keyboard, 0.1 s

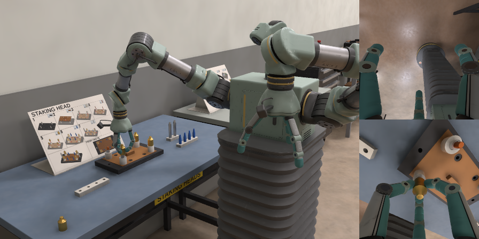R -264 604 1510, 0 100 0, 48 0 88, 20, tips 0 -18 145, 17 10 145, -15 9 145. L 224 332 816, 0 100 0, -99 0 14, 142, tips 0 82 147, 71 -41 147, -71 -41 147. Base. Camera 698, -1 30 95, 100 2 0

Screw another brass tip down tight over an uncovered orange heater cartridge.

R> a1 f2 s1 x15
